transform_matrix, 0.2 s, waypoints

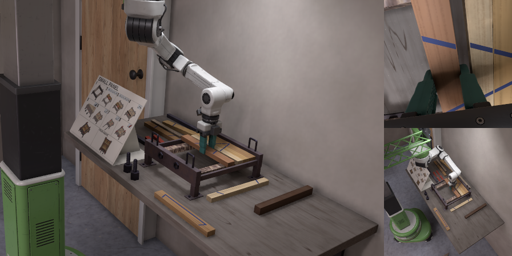R 588 -121 94, 0 1 -100, 100 0 0, 35. Base. Camera -605 -1427 842, 60 72 -35, 78 -62 8
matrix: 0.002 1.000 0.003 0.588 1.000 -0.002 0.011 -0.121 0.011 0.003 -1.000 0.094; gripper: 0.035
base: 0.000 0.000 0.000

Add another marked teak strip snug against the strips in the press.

matrix: 0.002 1.000 -0.001 0.587 1.000 -0.002 0.003 -0.121 0.003 -0.001 -1.000 0.092; gripper: 0.050
